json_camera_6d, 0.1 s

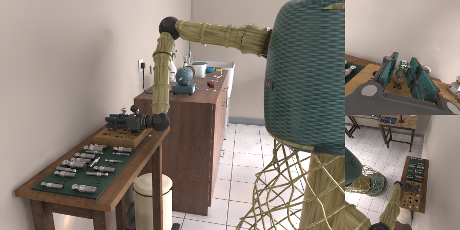R -279 28 1294, -97 -1 25, 24 -30 92, 32. Camera 510, 0 -95 -31
{"arm": {"position": [-0.279, 0.028, 1.294], "rotation": [-0.063, -0.953, -0.297, 0.239, -0.304, 0.922], "gripper": 0.032}}

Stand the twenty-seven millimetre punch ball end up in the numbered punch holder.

{"arm": {"position": [-0.274, 0.026, 1.293], "rotation": [-0.063, -0.953, -0.297, 0.239, -0.303, 0.922], "gripper": 0.039}}
